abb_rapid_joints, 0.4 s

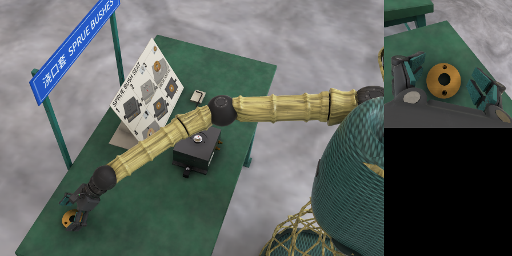R joints 82 -8 81 43 77 36 18, 1012 343 41, 52 46 -72, 66 -75 0, 100. Torso joints 654. Camera 392 901 1477, 17 -60 -78, -95 -31 2
MoveAbsJ [81.7,-8.1,81.0,43.3,77.3,35.6,18.2], vmax, fine, tool0;
g_MoveTo 99.9;
Set_torso [654.0];

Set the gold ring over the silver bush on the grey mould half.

MoveAbsJ [81.1,-8.3,80.7,42.8,77.0,35.1,18.2], vmax, fine, tool0;
